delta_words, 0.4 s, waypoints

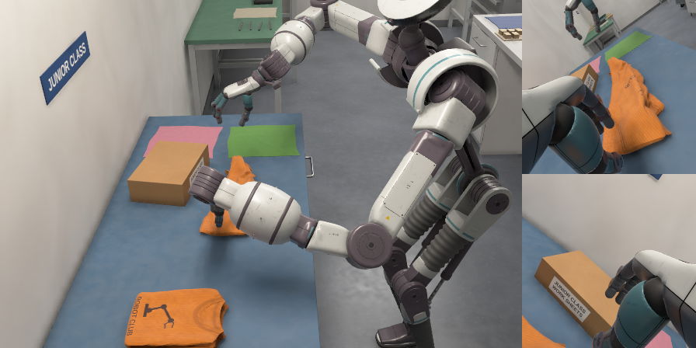R -142 875 1875, -26 96 -3, -96 -26 -12, 60, tips 21 18 153, 30 98 154, 6 98 155. L -168 988 1444, -4 98 17, 8 18 -98, 41, tips 21 -27 153, 30 -89 155, 6 -89 154. Base. Camera 1892, -2 51 86, 100 4 0

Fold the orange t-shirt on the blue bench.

R right 0 tipaway 0 open 1t500500500i500500500m500500500 L right 6 down 58 away 34 tipnear 9 cw 8 tipright 2 open 1t500500500i500500500m500500500
